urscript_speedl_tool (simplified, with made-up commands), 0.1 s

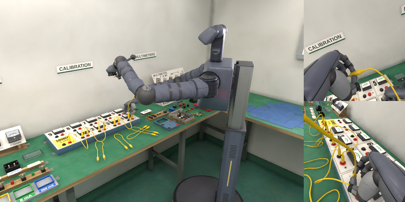R -175 695 1434, -6 87 -49, -100 -4 6, 1, tips 19 35 107, 19 57 109, 7 45 63, -10 43 56, -22 42 51. L -231 392 1384, 2 90 45, 67 32 -67, 0, tips 18 -37 105, 19 -57 107, 7 -45 63, -10 -43 56, -22 -41 51. Base. Camera 776, 0 37 93, 100 0 0

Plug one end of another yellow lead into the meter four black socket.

right: speedl(in_tool([-0.008, -0.002, 0.015, 0.00, 0.00, 0.00]), a=5)
right: rq_move(255)
right: set_thumb([0.000, 0.000, 0.000])
right: set_index([0.000, 0.000, 0.000])
right: set_middle([0.000, 0.000, 0.000])
right: set_ring([0.000, 0.000, 0.000])
right: set_little([0.000, 0.000, 0.000])
left: speedl(in_tool([0.000, 0.000, 0.000, 0.00, 0.00, 0.00]), a=5)
left: rq_move(255)
left: set_thumb([0.000, 0.000, 0.000])
left: set_index([0.000, 0.000, 0.000])
left: set_middle([0.000, 0.000, 0.000])
left: set_ring([0.000, 0.000, 0.000])
left: set_little([0.000, 0.000, 0.000])
set_base([0.000, 0.000, 0.00])
